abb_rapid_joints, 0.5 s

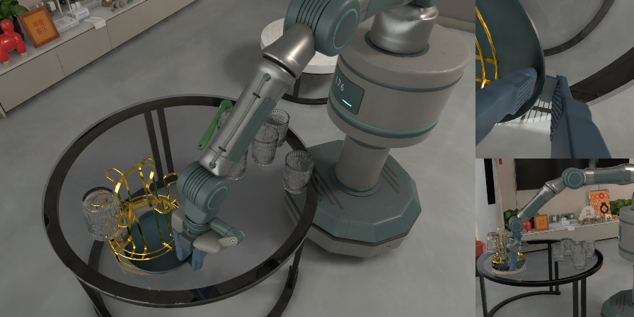R joints -25 83 49 -3 40 -7, 713 312 37, 14 3 -99, -55 83 -5, 24. Torso joints 27. Camera 771 726 789, -25 -66 -71, -94 34 1
MoveAbsJ [-25.2,82.6,49.2,-2.7,39.9,-6.8], vmax, fine, tool0;
g_MoveTo 23.6;
Set_torso [26.8];

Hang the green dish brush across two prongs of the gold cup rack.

MoveAbsJ [-26.7,79.5,53.4,-8.5,38.0,-1.1], vmax, fine, tool0;
g_MoveTo 20.8;
